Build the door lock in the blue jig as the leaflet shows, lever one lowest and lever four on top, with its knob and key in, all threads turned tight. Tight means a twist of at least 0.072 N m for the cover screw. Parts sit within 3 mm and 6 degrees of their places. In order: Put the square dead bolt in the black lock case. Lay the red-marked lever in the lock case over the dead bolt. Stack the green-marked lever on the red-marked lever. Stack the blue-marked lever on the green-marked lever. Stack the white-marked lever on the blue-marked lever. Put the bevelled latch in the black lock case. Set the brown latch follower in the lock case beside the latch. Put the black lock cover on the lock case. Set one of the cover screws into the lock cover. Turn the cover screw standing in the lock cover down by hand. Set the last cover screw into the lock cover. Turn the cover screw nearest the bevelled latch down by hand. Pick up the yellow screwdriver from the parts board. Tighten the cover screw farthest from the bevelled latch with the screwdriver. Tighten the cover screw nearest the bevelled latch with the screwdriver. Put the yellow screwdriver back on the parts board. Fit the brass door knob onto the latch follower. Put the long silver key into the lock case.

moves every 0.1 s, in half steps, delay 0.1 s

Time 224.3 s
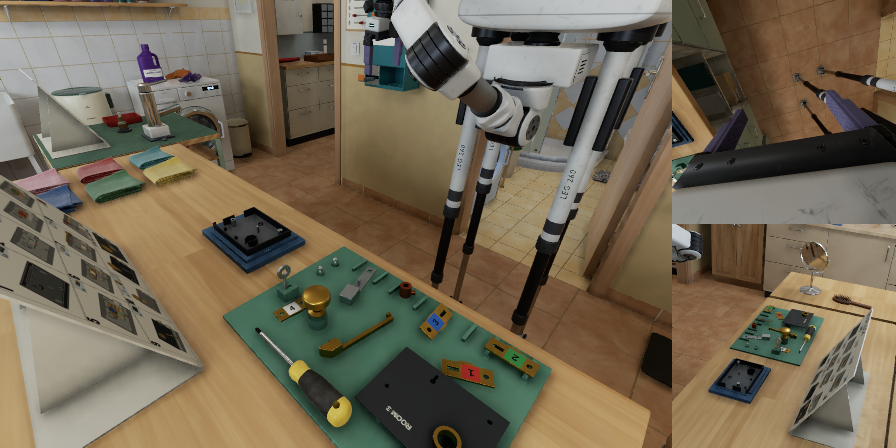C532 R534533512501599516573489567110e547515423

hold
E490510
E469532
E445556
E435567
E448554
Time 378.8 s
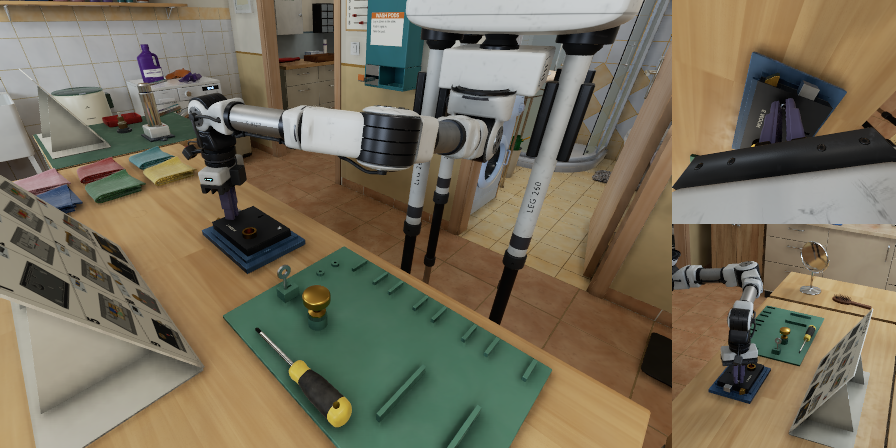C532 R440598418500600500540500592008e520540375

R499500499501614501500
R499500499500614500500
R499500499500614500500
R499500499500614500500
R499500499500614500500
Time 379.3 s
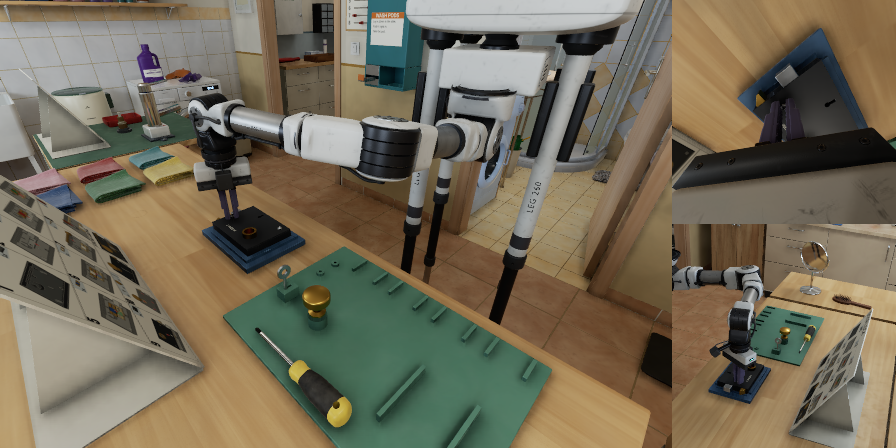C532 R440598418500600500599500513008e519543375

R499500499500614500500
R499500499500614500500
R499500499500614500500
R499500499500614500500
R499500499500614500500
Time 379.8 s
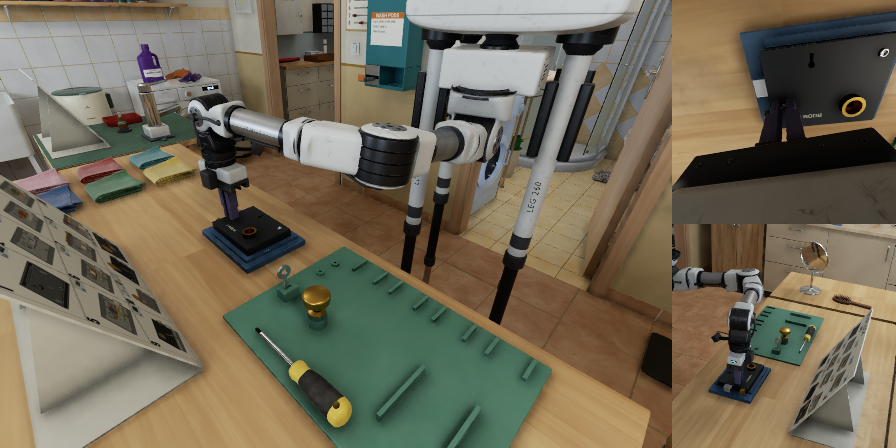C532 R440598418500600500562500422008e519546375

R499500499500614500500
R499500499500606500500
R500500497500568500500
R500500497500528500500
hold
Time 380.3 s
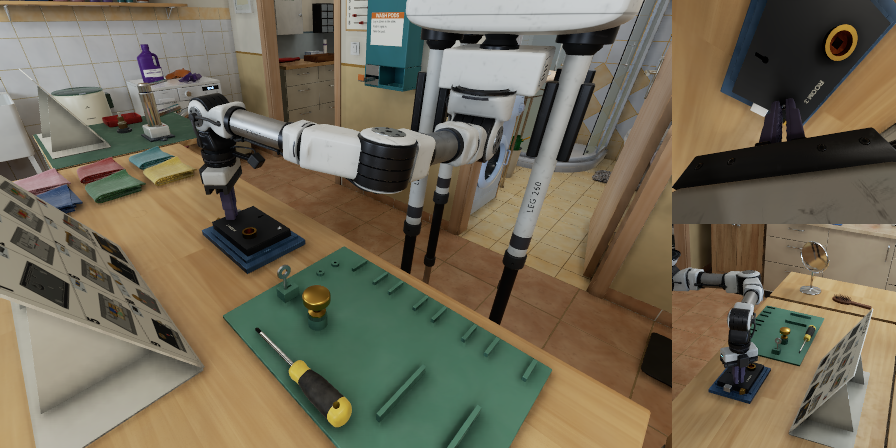C532 R439598418500600500495500400008e519547375

hold
R499500499500498500510
R499500499500498500506
hold
hold
R500500500500492500500
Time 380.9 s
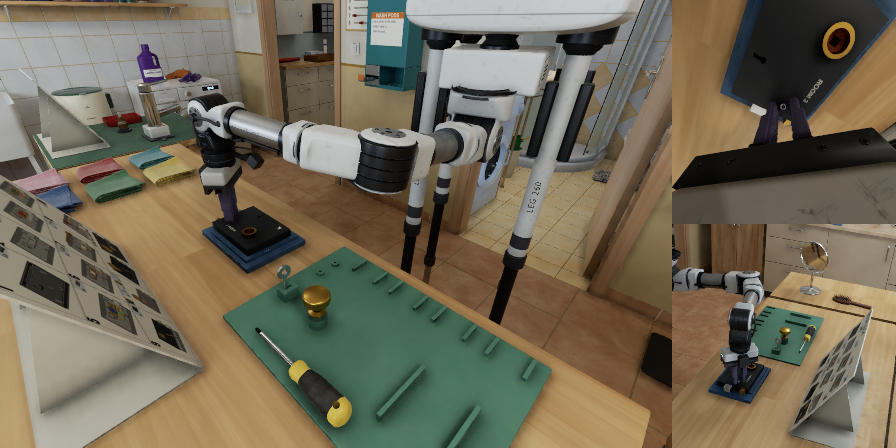C532 R439598418500600500495500400017e519547374

R500500500500454500500
R500500500500412500500
R500500500500392500500e500498500
R500500500500388500500
R500500500500388500500
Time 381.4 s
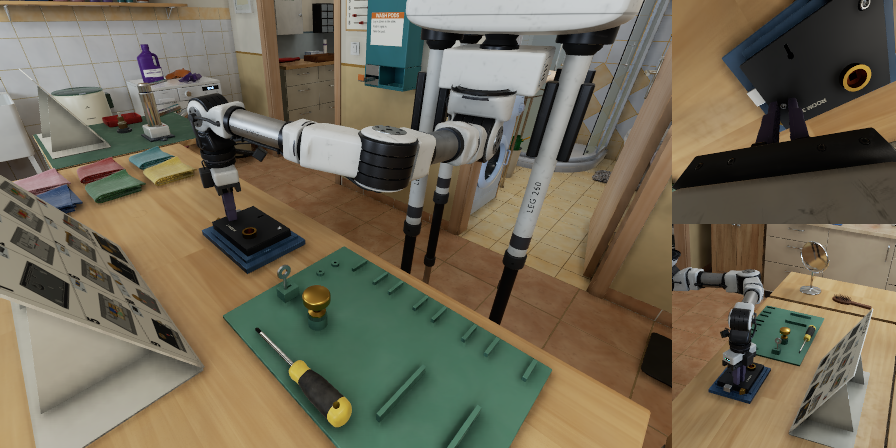C532 R439598418500600501562500421014e519547374

R500500500499388499500
R501500501499388499500
R501500501500388500500
R500500500499388501500
R500500500499386501500
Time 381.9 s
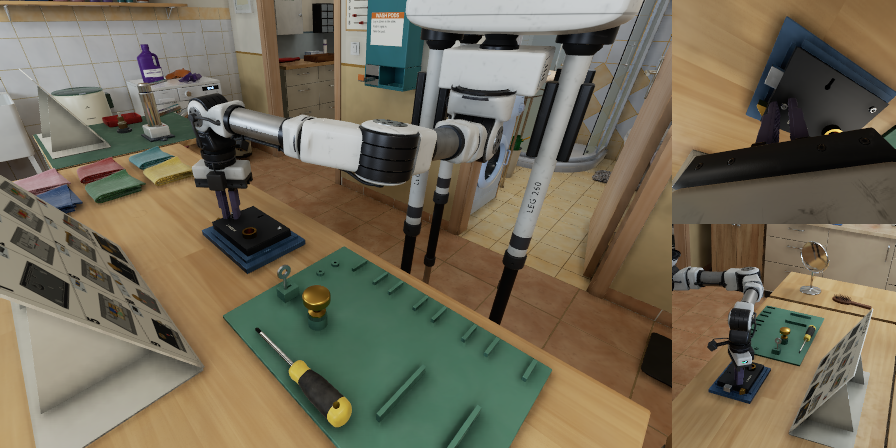C532 R439598418500600500599500511014e519543375

R499500501500386500500
R500500500500388500500
R500500500500388500500
R500500500500388500500
R500500500500388500500
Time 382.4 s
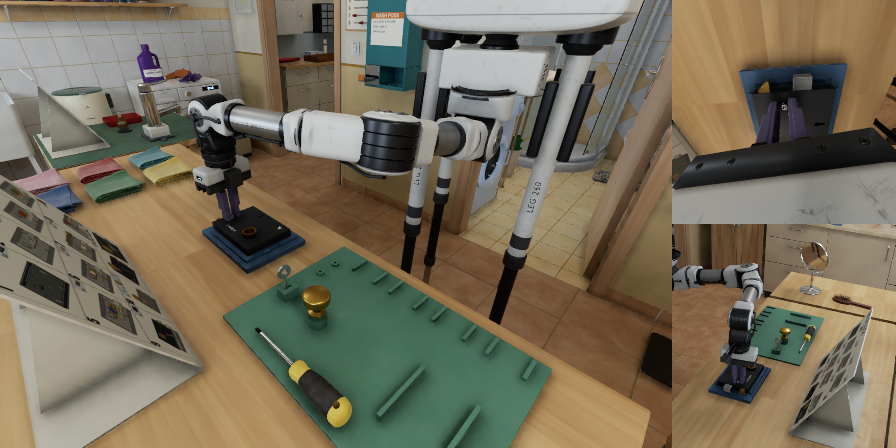C532 R439598418500600501543500590014e520540375

R500498500499388499500
R500500500499388499500
R500500500499388501500
R500500500499388501500e501490501
R500500500500388500500
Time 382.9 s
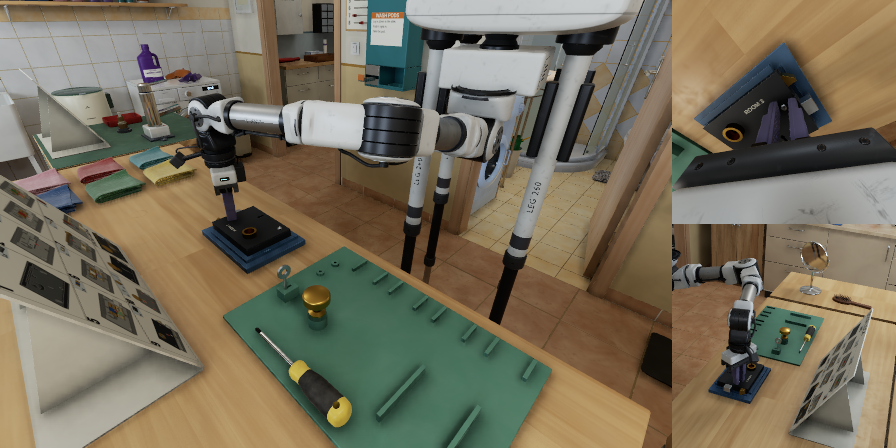C532 R439598418500600500446500584014e520536376

R499500501500388500500
R500500500500386500500
R501498501500386500500
R500500500500388500500
R500500500499388499500
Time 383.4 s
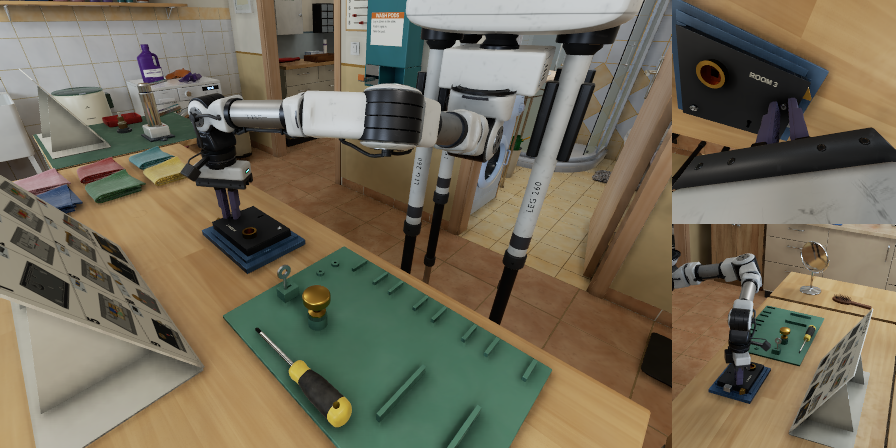C532 R439598418500600500400500498014e520531378

R500500500499396499500
R500498500500432500500
hold
R500500500500496500500
hold
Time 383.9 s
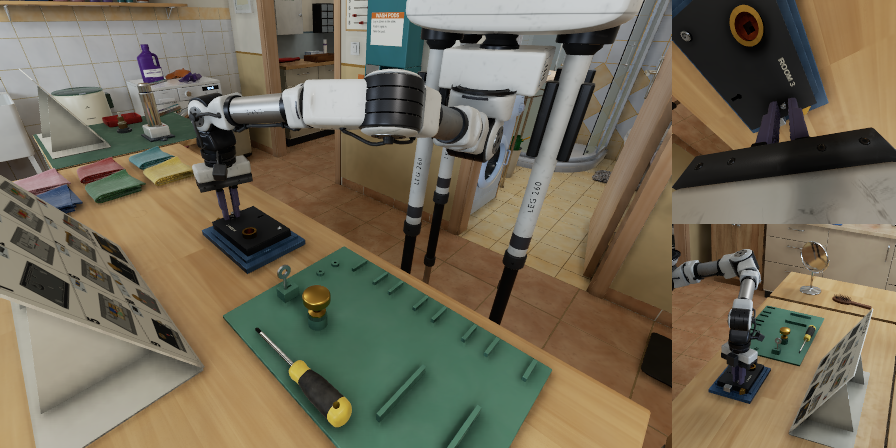C532 R439598418500600500413500450014e520528379

R500500500500500500486
hold
hold
hold
R500500500500508500500
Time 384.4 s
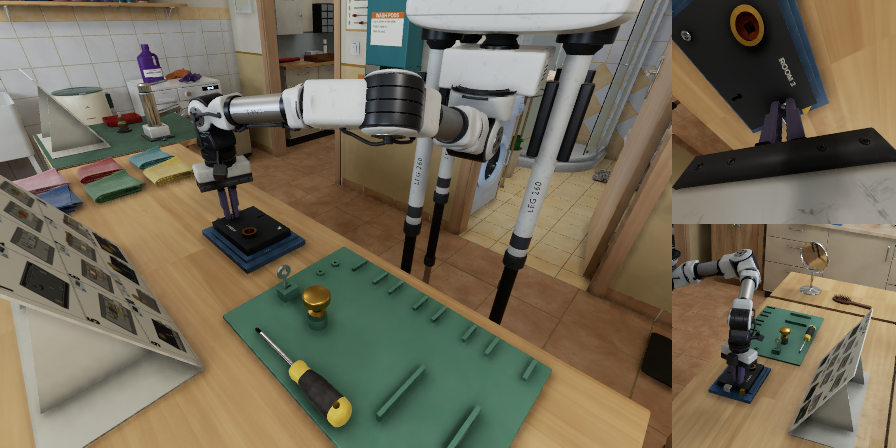C532 R440598418500600500413500450008e521528379

R500500500500546500500
R499500499500586500500
R499500499500608500500
R499500499500612500500
R499500499501612501500
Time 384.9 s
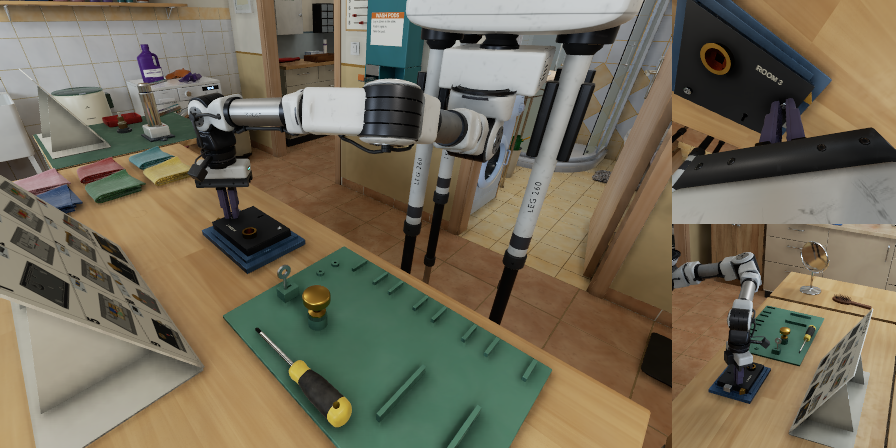C532 R440598418500600500402501519008e520532378

R499500499501612501500
R499500499501612501500
R499500499500612500500
R499500499500612500500
R499500499501612501500
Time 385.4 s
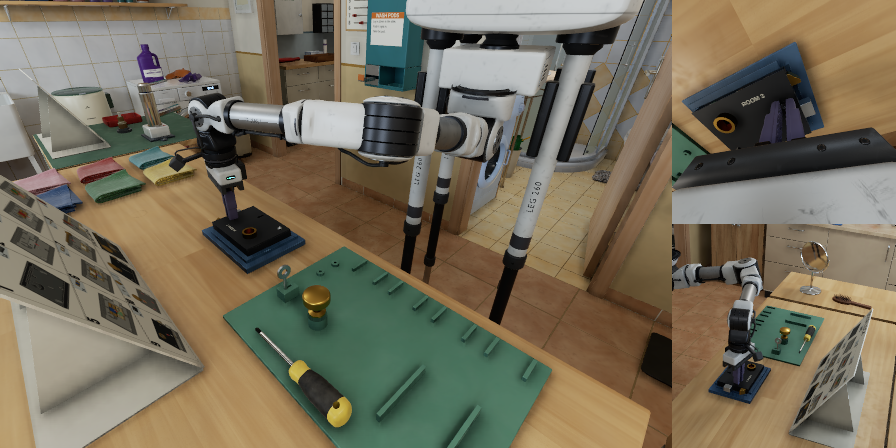C532 R440598418501600500464500593008e520537376

R499500499501612501500
R497502500501612501500
R497502500501614501500
R497502500501614501500
R499502499500612500500
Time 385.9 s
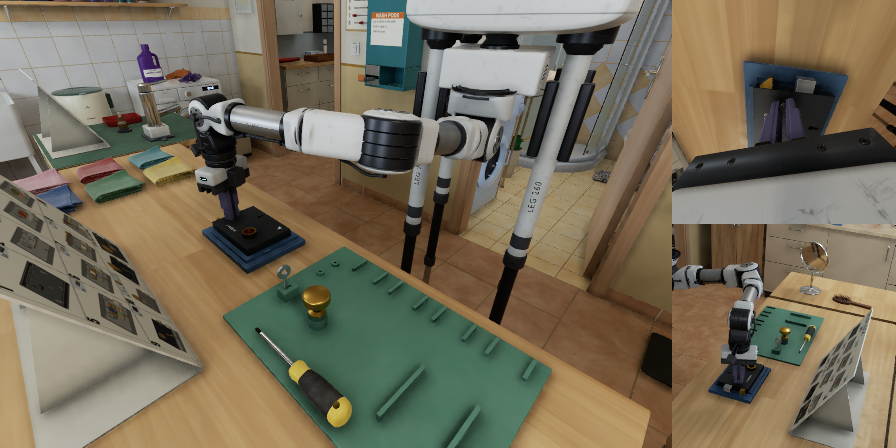C532 R440598418500600500561500579008e520541375

R499502499500612500500
R497502500500612500500
R497502500500612500500
R499502499503612500500
R500502500503612500500
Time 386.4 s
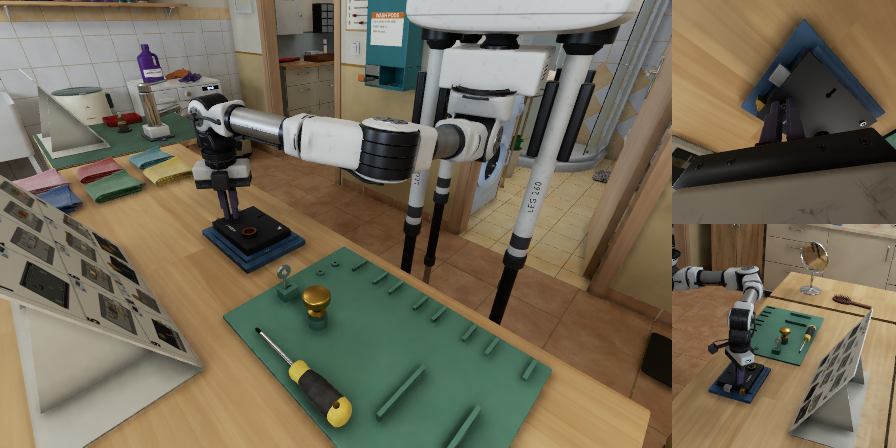C532 R440598418500600500600500490008e519544375

R500502500500612500500
R500502500500614500500
R500502500500614500500
R500502500500612500500
R500502500500612500500
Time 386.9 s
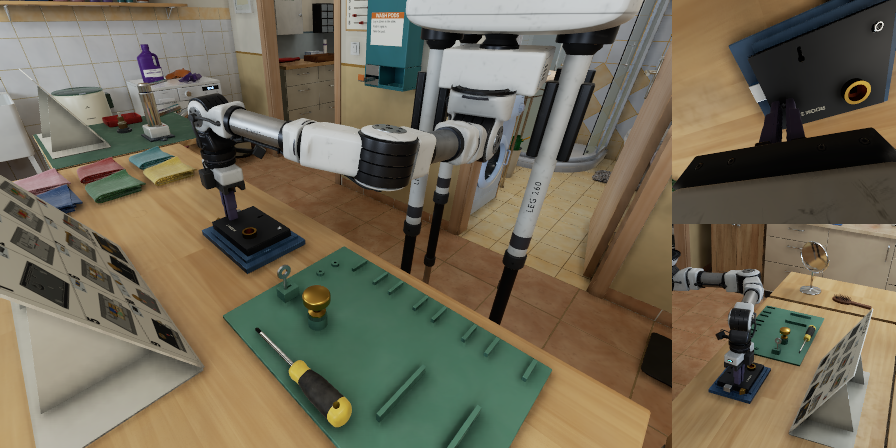C532 R439598418500600500544500410008e519547374

R501502499500606500500
R501502499500568500500
hold
hold
hold
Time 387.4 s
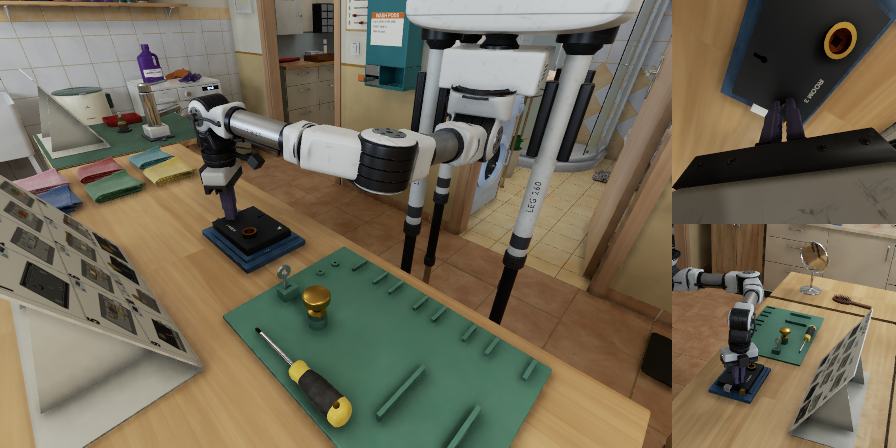C532 R439598418500600500495500400008e519548374

R501502499499500499510
R501502499499500499506
hold
hold
R500498500500476500500
R500498500500432500500e500502500
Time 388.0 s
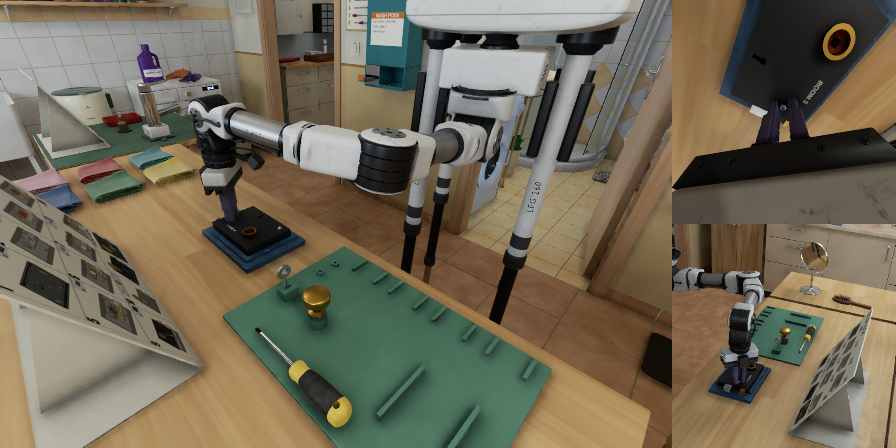C532 R440598418500600500501500400014e519547374

R500500500500400500500
R500500500500388500500
R499500501500388500500
R499500501500388500500
R500500500500388500500
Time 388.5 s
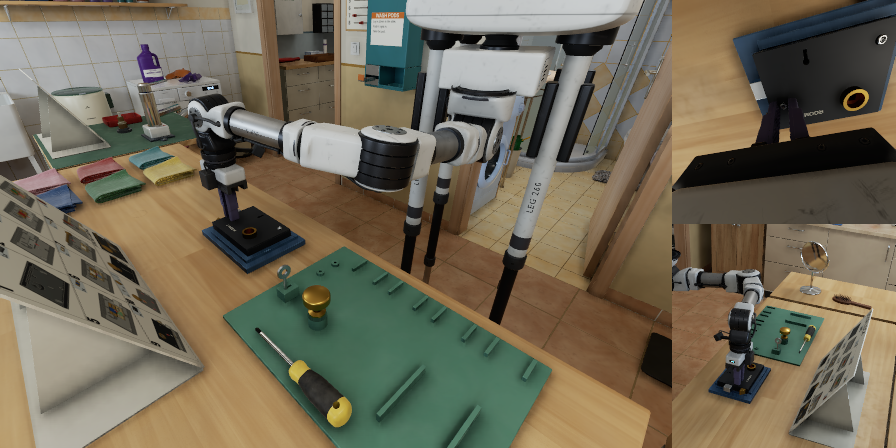C532 R439598418500600500582500443014e519546375

R500500500500386500500
R500500500500386500500
R500500500497388500500
R500500500497388500500
R500500500500388500500
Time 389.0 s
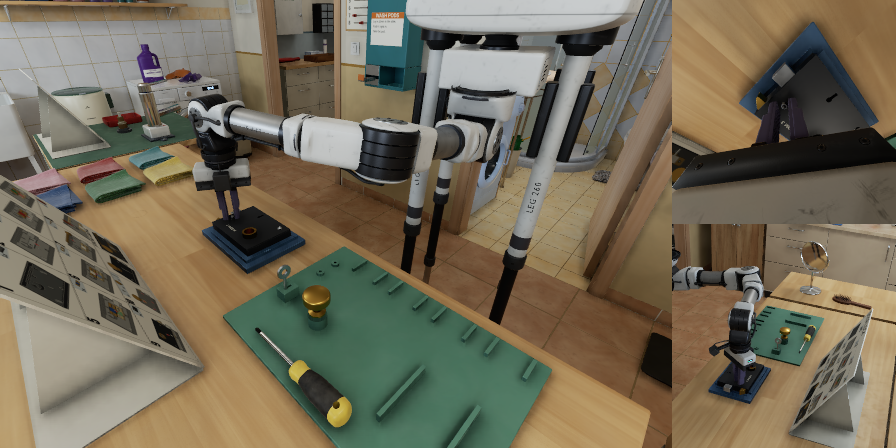C532 R439598418500600500591500541014e519543375

R500498500500388500500
R500500500500388500500
R499500501500388500500
R500500500499388501500
R500498500499388501500
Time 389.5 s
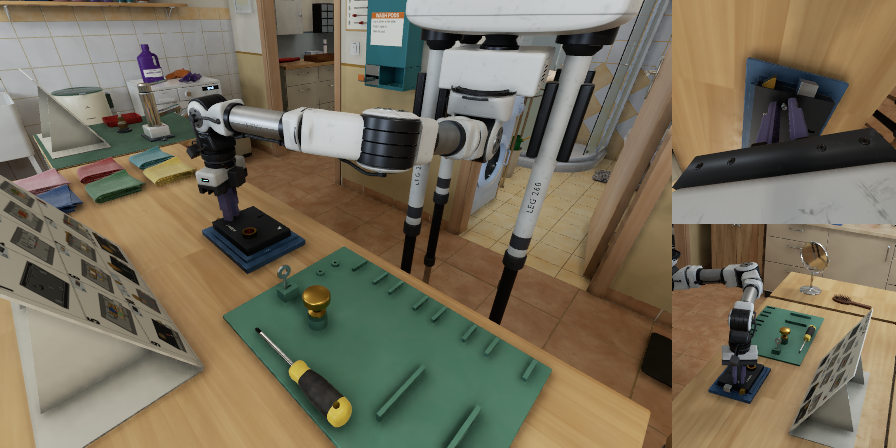C532 R439598418500600500514500599014e520539376

R500500500500388500500e501490501
R500500500500386500500
R500500500500386500500
R500500500499388499500
R500500500499388499500
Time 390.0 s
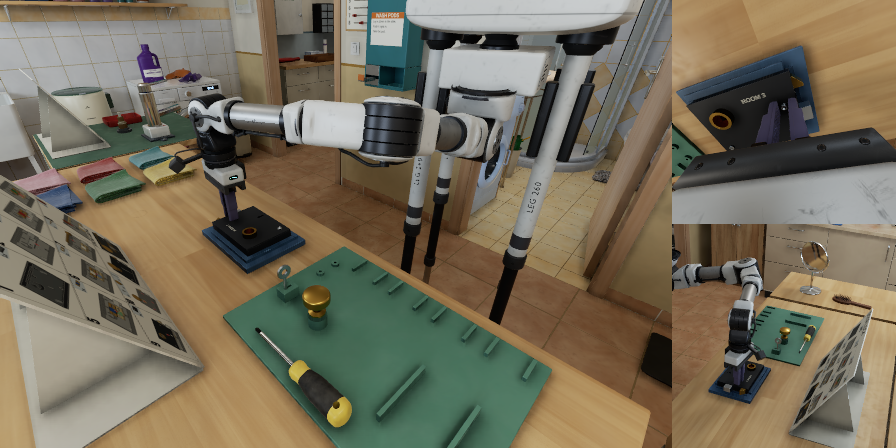C532 R439598417500600500423500564014e520535377

R499500501500388500500
R501500501500388500500
R500500500499388501500
R500500500499388499500
R500498500500412500500
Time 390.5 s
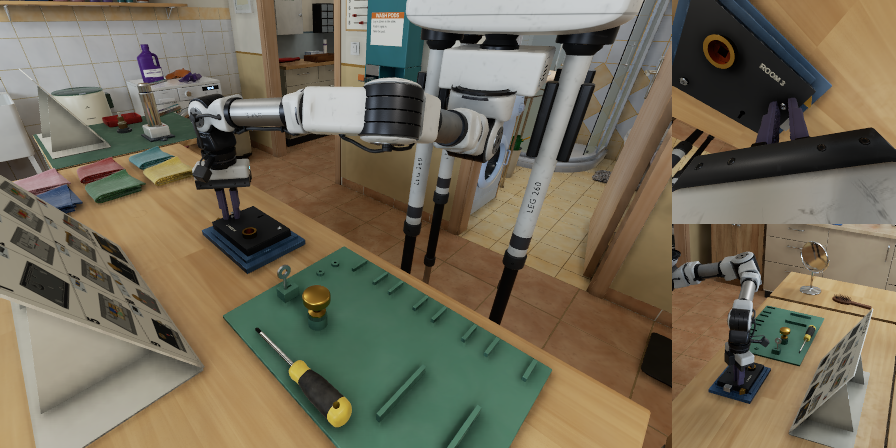C532 R439598418500600500405500468014e520529379

R500500500500454500500
R500500500
hold
hold
R500500500500502500486
hold
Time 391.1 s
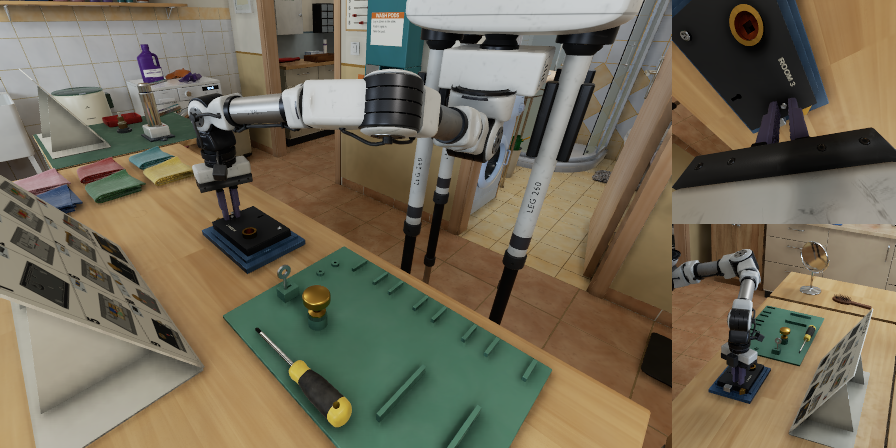C532 R439598418500600500413500450014e520528379

R500500500500500500500
hold
hold
hold
R499500499500524500500
R499500499500568500500
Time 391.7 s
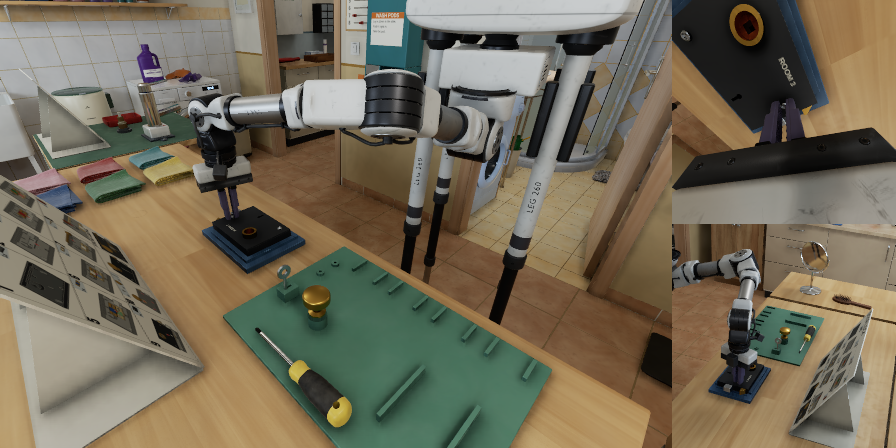C532 R439598418500600500413500451008e520528379

R499500499500600500500
R499500499501610501500
R499500499501612501500
R499500499501614501500
R499500499500614500500
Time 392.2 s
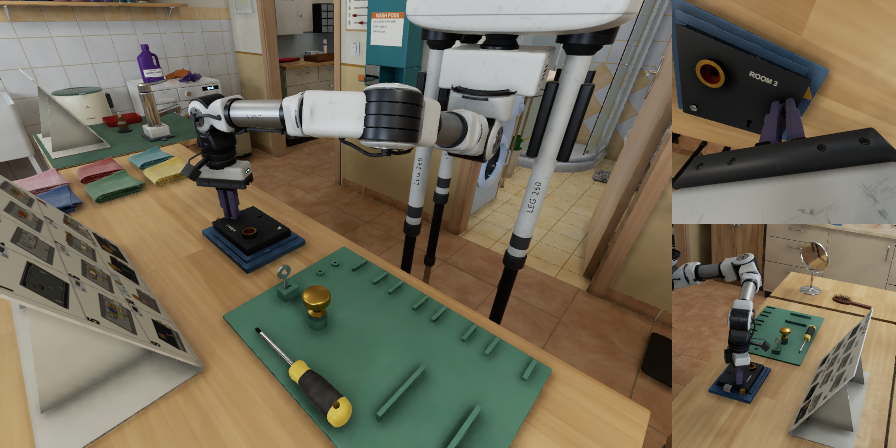C532 R440598418500600500408500538008e520534377

R497500497500614500500
R497500497501612501500
R497500497501612501500
R496500499501614501500
R496500499500614503500
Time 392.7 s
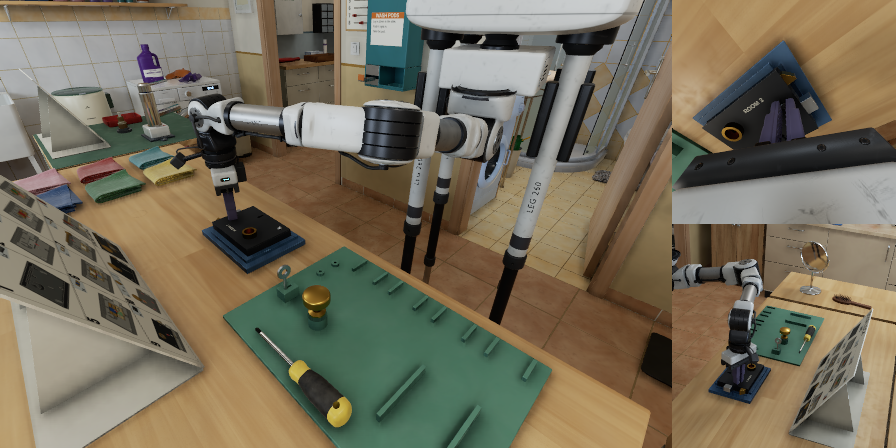C532 R440598418501600501484500599008e520538376

R497500500500614503500
R497500500501612501500
R497500500500612500500
R497500500501614501500
R497500500501614501500
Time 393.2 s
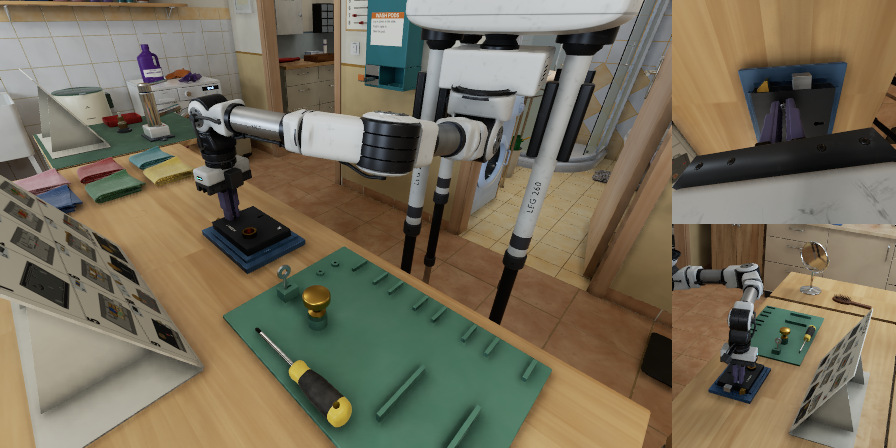C532 R440598418500600500575500566008e519542375

R497500500501614501500
R497500500500614500500
R499500501500614500500
R500500500501612499500
R500500500501612499500
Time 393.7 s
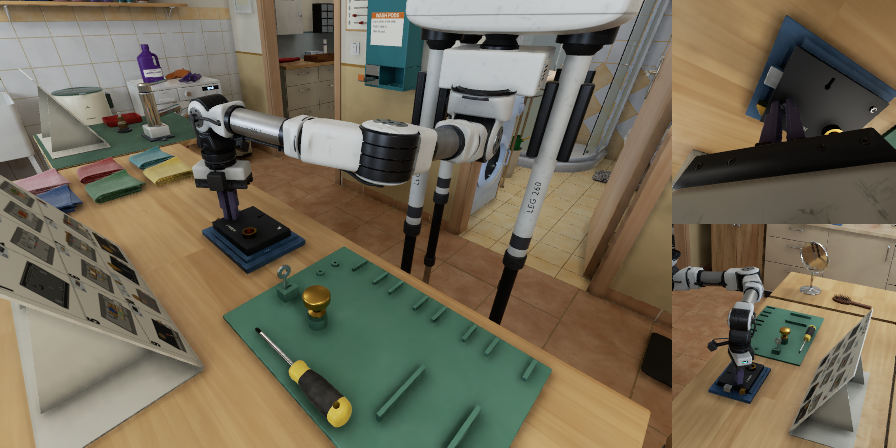C532 R439598418500600500595500470008e519545375

R500500500500612500500
R500500500500614500500
R500500500500614500500
R500500500501612499500e497518500
R501500499501588499500
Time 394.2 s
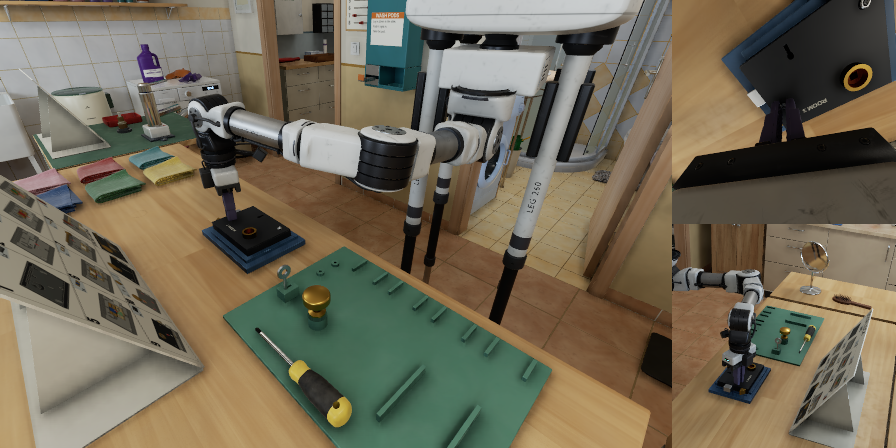C532 R439598418500600500525500403008e518548375

R501500499500546500500
hold
hold
R501500499500498500510
R501500499500498500506
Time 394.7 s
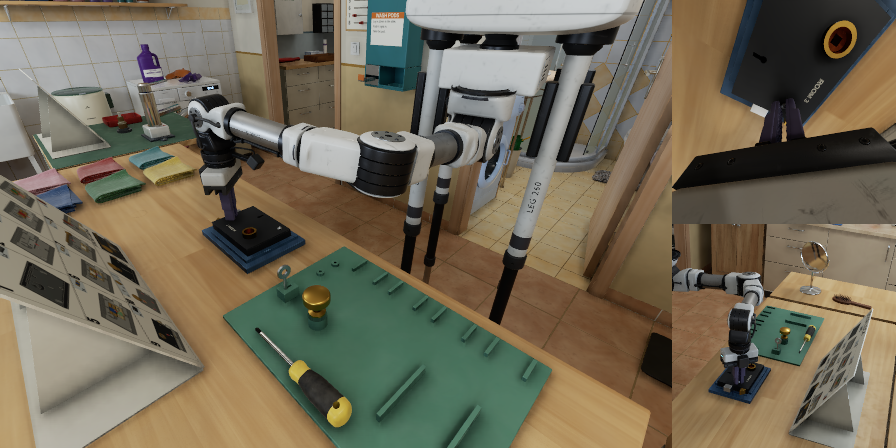C532 R439598418500600500494500400008e518549374

hold
hold
R500500500500492500500
R500500500500454500500
R500500500500414500500
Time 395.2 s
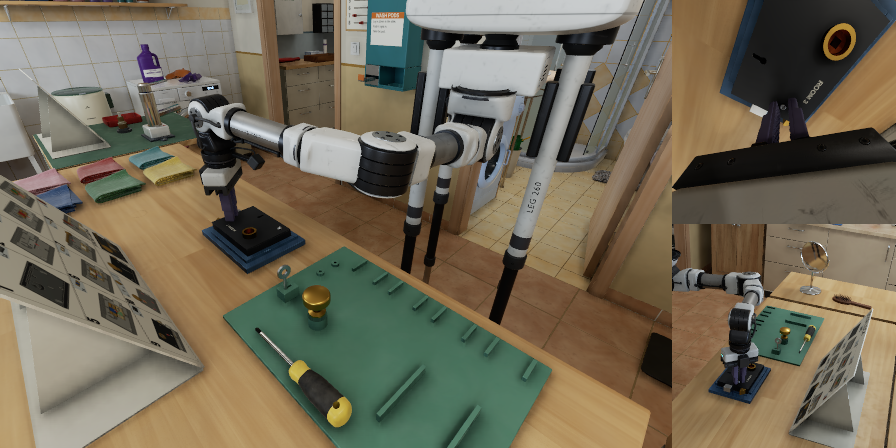C532 R439598418500600500500500400014e519549374

R500500500499392499500
R500500500499388499500
R500500500500388500500
R500500500500388500500
R500500500500388500500
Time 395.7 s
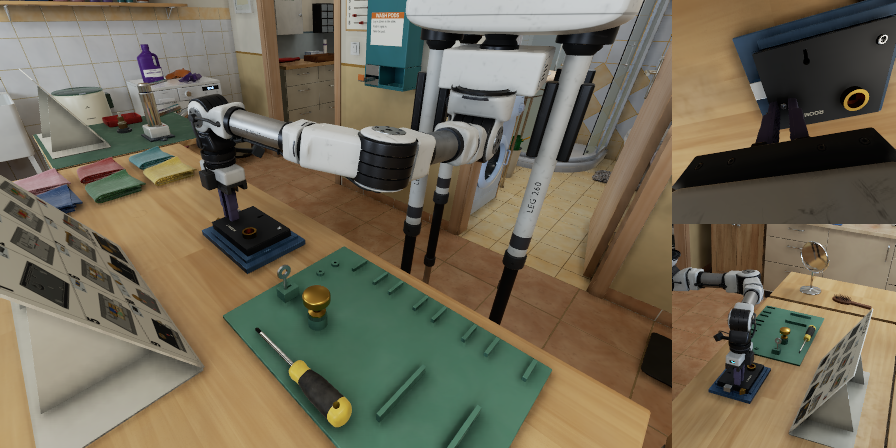C532 R439598418500600500582500443014e519546374

R499500501500388500500
R500500500500386500500
R500500500499386501500
R500500500499388501500
R500500500500388500500
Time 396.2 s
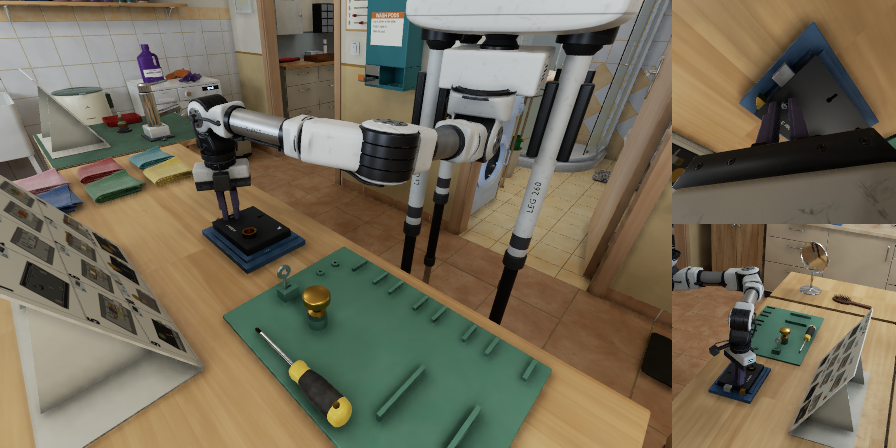C532 R439599418500600500591500541014e519543375

R500500500500388500500
R500500500500388500500
R501500501500388500500
R500500500500388500500
R500498500499388499500
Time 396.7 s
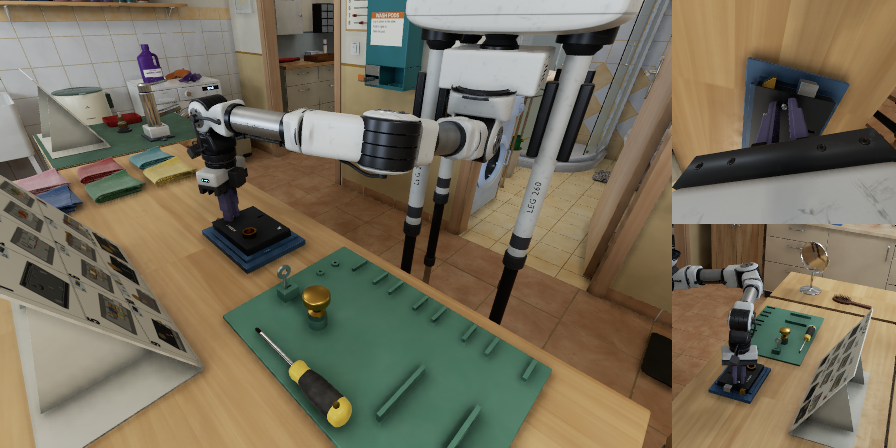C532 R440599418500600500514500599014e520539375

R499500501499388499500
R499500501500388500500
R500500500499388501500e501490501
R501500499500386500500
R500500500500386500500
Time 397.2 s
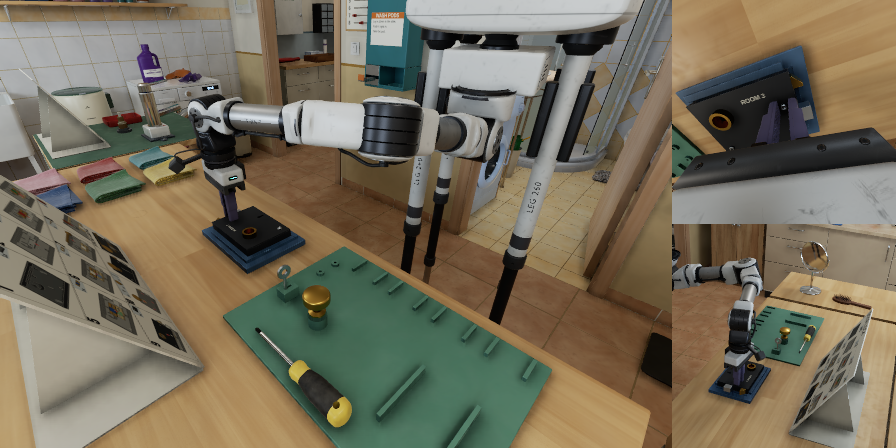C532 R439599418500600500423500564014e520535376

R500498500500388500500
R500498503499388499500
R500500503499388499500
R500500500500396500500
R500500500500432500500
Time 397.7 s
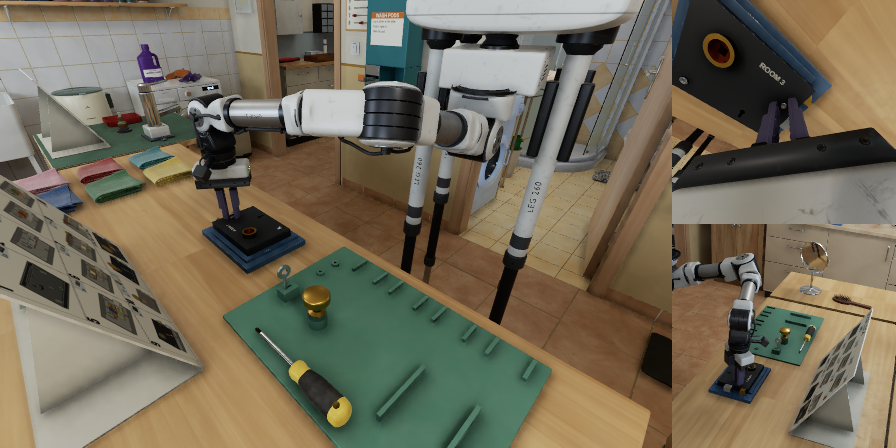C532 R439599418500600500405500469014e520530378

R501500499
R500500500500496500500
hold
R500500500500500500487
hold
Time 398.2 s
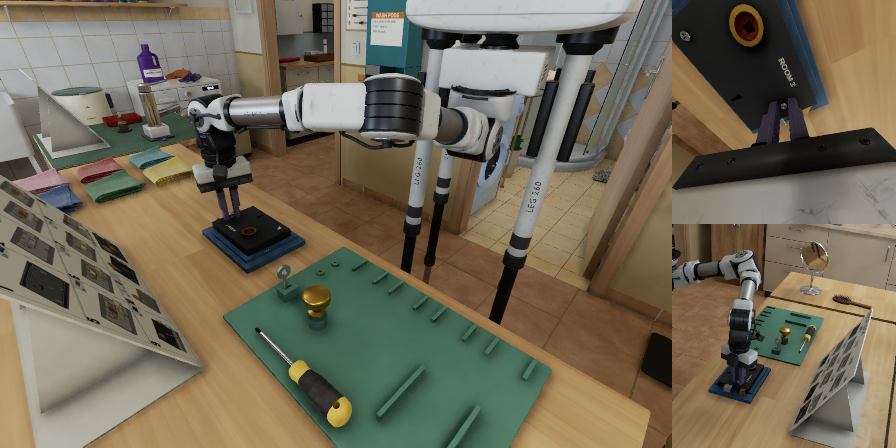C532 R439598418500600500413500450014e520529379

hold
hold
hold
hold
R500500500500508500500
R500500500500546500500
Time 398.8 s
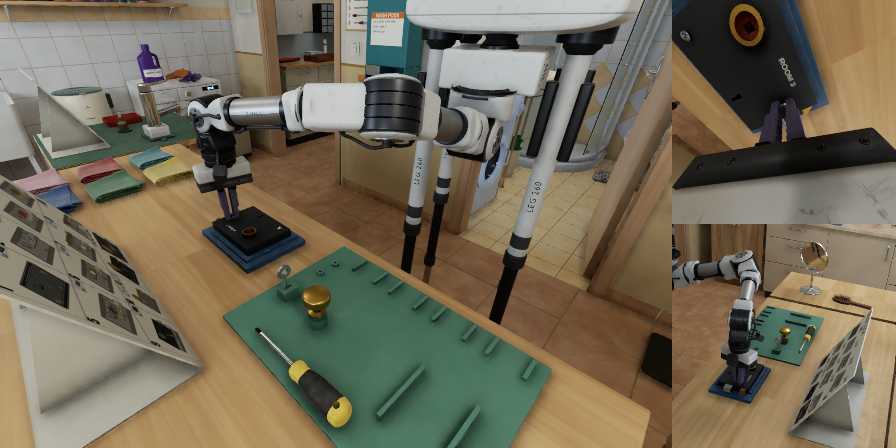C532 R439599418500600500413500450008e520529379

R500500500500586500500
R499500499500608500500
R499500499501612501500
R499500499501612501500
R499500499501612501500
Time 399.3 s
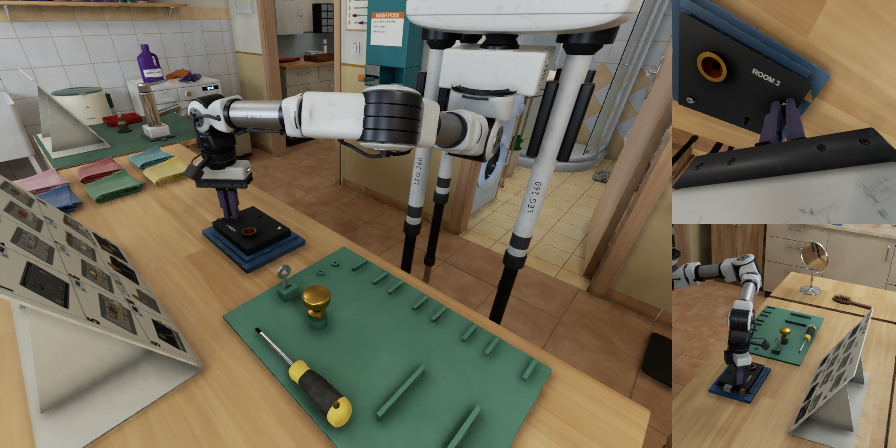C532 R440599418500600500404500529008e520534377

R499500499501612501500
R499500499501612501500
R499500499501612501500
R499500499500612500500
R499500499500612500500
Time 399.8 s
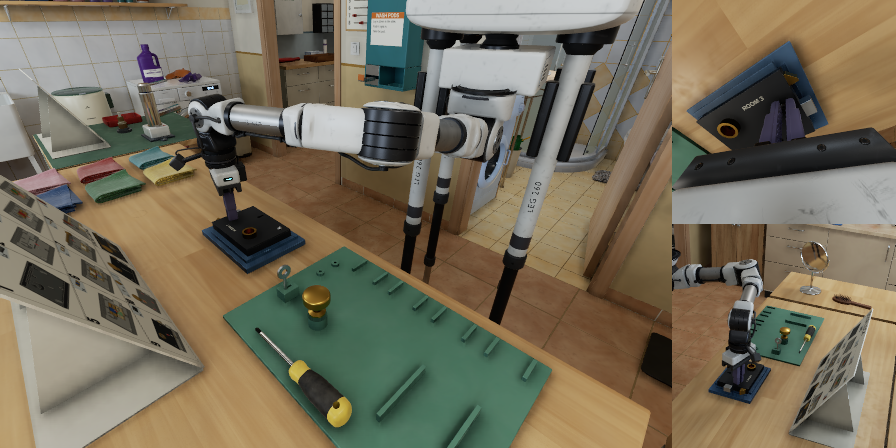C532 R440599418500600501474500597008e520539376

R497500500501612501500
R497500500501612501500
R497500500501614501500
R497500500501614501500
R497500500501612501500
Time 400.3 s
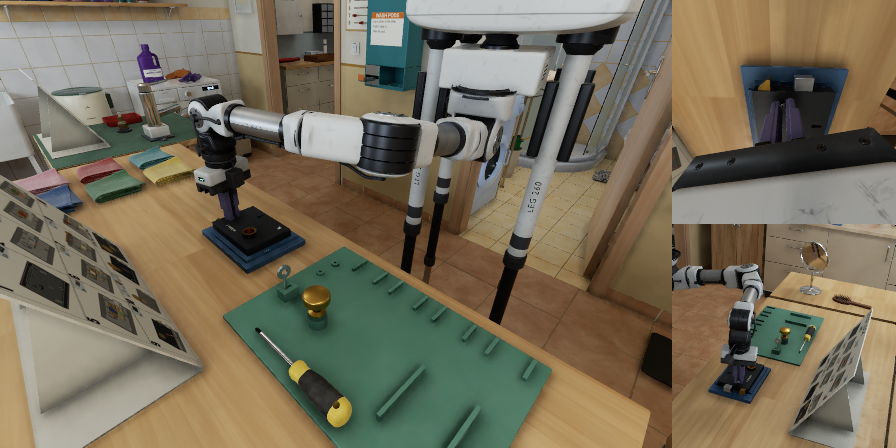C532 R440599418500600500569500573008e519542375

R499500499501612501500
R499500499500612500500
R500500500500612500500
R500500500500612500500
R500500500500612500500
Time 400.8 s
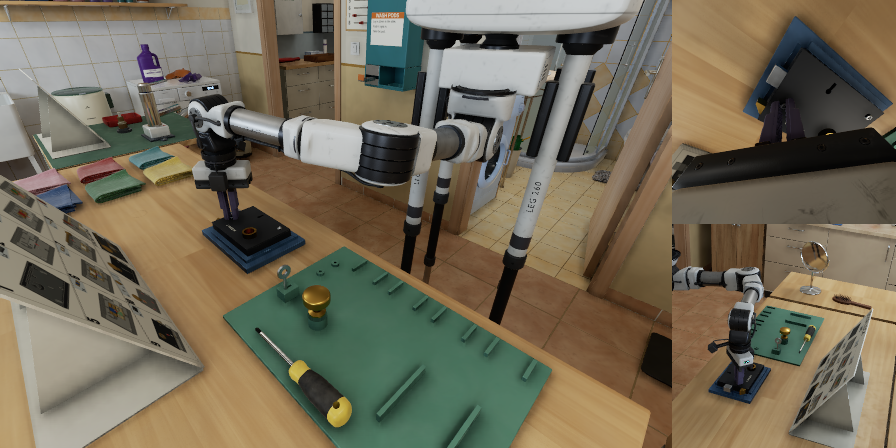C532 R439599418500600500598500480008e519545374

R500500500501614499500
R500500500501614499500
R500500500500612500500
R500500500501612501500
R501500499500604500500
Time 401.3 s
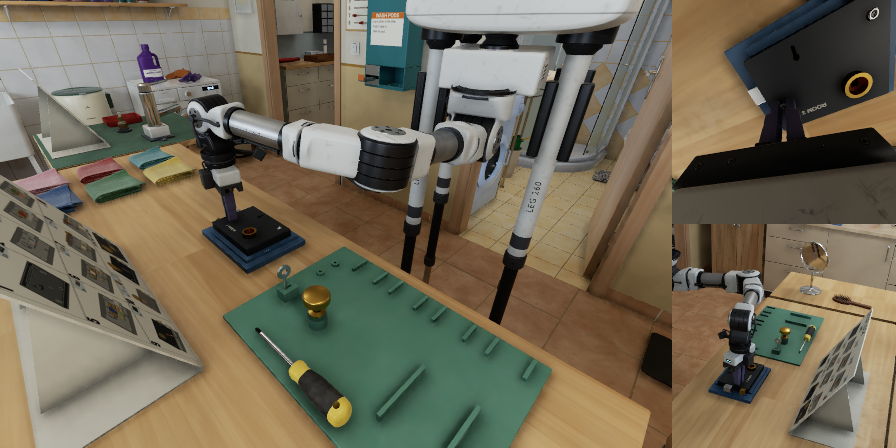C532 R439599418500600500535500406008e519547374

R501500499500568500500e497514500
hold
hold
hold
R501500499500500500510
R501500499500500500506
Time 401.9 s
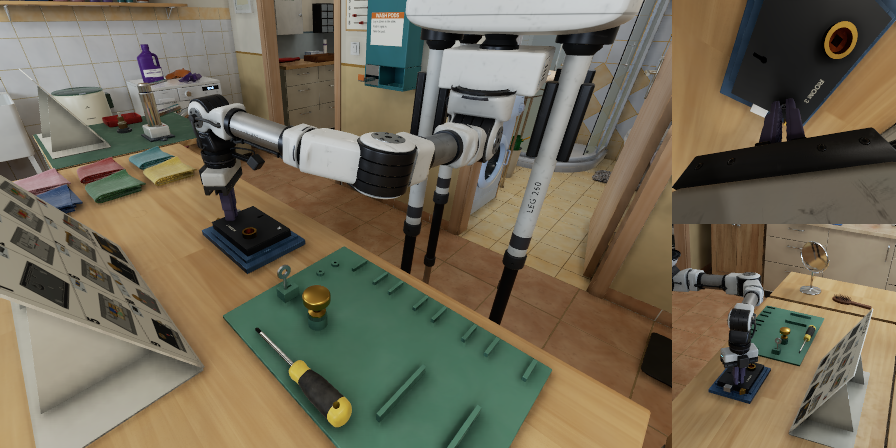C532 R439599418500600500495500400008e518549374

hold
hold
hold
hold
R500500500500476500500
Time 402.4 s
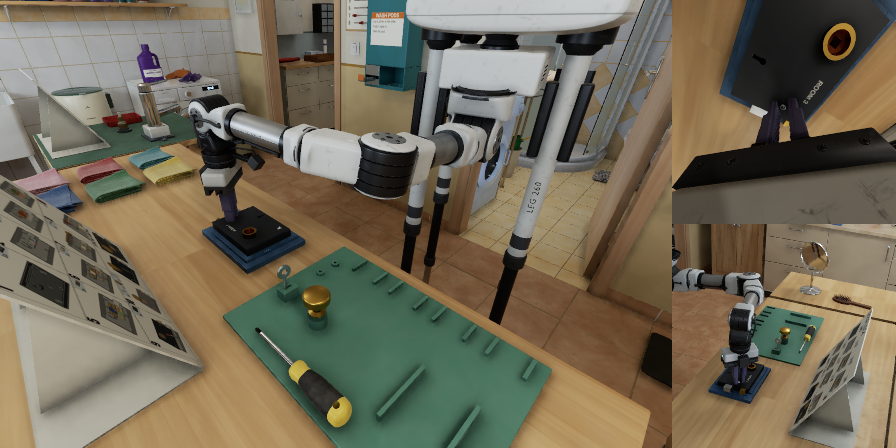C532 R439599418500600500495500400014e519549374

R500500500500432500500
R500500500499400499500
R500500500499388499500
R500500500500388500500
R500500500500388500500
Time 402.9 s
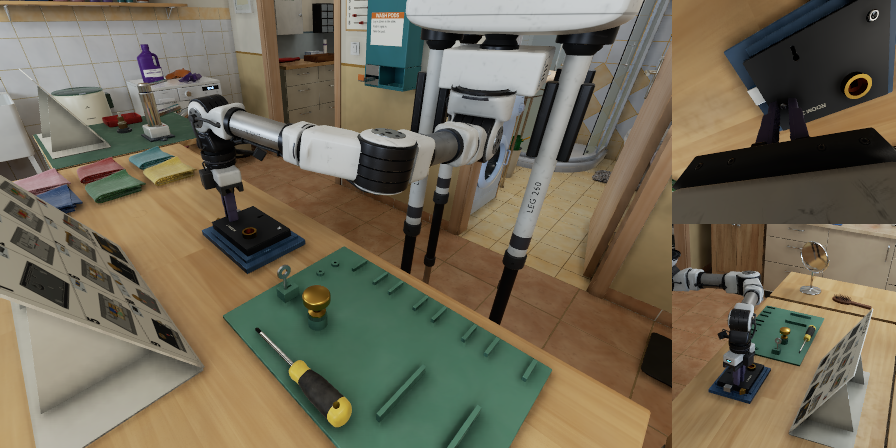C532 R439599418500600500569500428014e519547374

R500500500500388500500
R499500501500386500500
R500500500500386500500
R500500500499388499500
R500500500497388500500
